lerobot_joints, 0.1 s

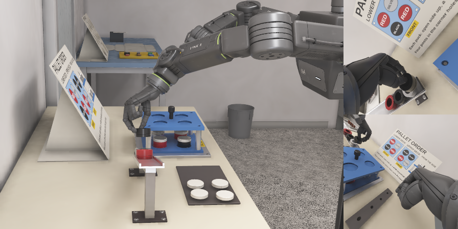R joints 116 70 -127 120 60 -30 52, 521 -224 151, 16 24 -96, 93 29 22, 0, tips 17 37 67, 15 40 104, 5 37 62, -8 34 55, -19 33 51. L joints 100 24 -116 81 60 -64 65, 649 143 104, 0 28 -96, -100 0 0, 3, tips 14 -32 104, 20 -47 105, 6 -46 105, -8 -34 49, -18 -33 44. Torso joints 723. Camera 706 1355 476, -12 -96 -26, -99 11 3
{"right_j1.pos": 115.7, "right_j2.pos": 70.3, "right_j3.pos": -126.5, "right_j4.pos": 120.1, "right_j5.pos": 60.5, "right_j6.pos": -29.5, "right_j7.pos": 52.5, "right_grip.pos": 0, "right_thumb_x.pos": 17.5, "right_thumb_y.pos": 37.3, "right_thumb_z.pos": 67.4, "right_index_x.pos": 14.9, "right_index_y.pos": 39.7, "right_index_z.pos": 104.4, "right_middle_x.pos": 5.1, "right_middle_y.pos": 36.5, "right_middle_z.pos": 62.2, "right_ring_x.pos": -8.2, "right_ring_y.pos": 33.8, "right_ring_z.pos": 55.5, "right_little_x.pos": -19.1, "right_little_y.pos": 32.7, "right_little_z.pos": 50.5, "left_j1.pos": 100.0, "left_j2.pos": 23.8, "left_j3.pos": -115.9, "left_j4.pos": 81.2, "left_j5.pos": 59.8, "left_j6.pos": -64.0, "left_j7.pos": 65.1, "left_grip.pos": 3, "left_thumb_x.pos": 13.6, "left_thumb_y.pos": -31.5, "left_thumb_z.pos": 103.8, "left_index_x.pos": 20.2, "left_index_y.pos": -47.2, "left_index_z.pos": 104.8, "left_middle_x.pos": 5.6, "left_middle_y.pos": -46.1, "left_middle_z.pos": 104.8, "left_ring_x.pos": -7.9, "left_ring_y.pos": -33.8, "left_ring_z.pos": 48.9, "left_little_x.pos": -17.8, "left_little_y.pos": -33.3, "left_little_z.pos": 44.2, "t1.pos": 722.7}

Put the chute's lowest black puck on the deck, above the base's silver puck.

{"right_j1.pos": 115.7, "right_j2.pos": 70.3, "right_j3.pos": -126.5, "right_j4.pos": 120.1, "right_j5.pos": 60.5, "right_j6.pos": -29.5, "right_j7.pos": 52.5, "right_grip.pos": 0, "right_thumb_x.pos": 17.3, "right_thumb_y.pos": 37.6, "right_thumb_z.pos": 67.9, "right_index_x.pos": 14.8, "right_index_y.pos": 39.6, "right_index_z.pos": 105.0, "right_middle_x.pos": 5.1, "right_middle_y.pos": 36.5, "right_middle_z.pos": 62.1, "right_ring_x.pos": -8.1, "right_ring_y.pos": 33.8, "right_ring_z.pos": 55.4, "right_little_x.pos": -19.0, "right_little_y.pos": 32.7, "right_little_z.pos": 50.4, "left_j1.pos": 102.9, "left_j2.pos": 20.4, "left_j3.pos": -111.1, "left_j4.pos": 82.7, "left_j5.pos": 64.2, "left_j6.pos": -68.4, "left_j7.pos": 67.1, "left_grip.pos": 0, "left_thumb_x.pos": 14.0, "left_thumb_y.pos": -44.0, "left_thumb_z.pos": 98.8, "left_index_x.pos": 18.9, "left_index_y.pos": -41.3, "left_index_z.pos": 102.7, "left_middle_x.pos": 4.9, "left_middle_y.pos": -40.7, "left_middle_z.pos": 102.2, "left_ring_x.pos": -8.0, "left_ring_y.pos": -34.4, "left_ring_z.pos": 48.0, "left_little_x.pos": -17.8, "left_little_y.pos": -34.4, "left_little_z.pos": 43.5, "t1.pos": 722.7}
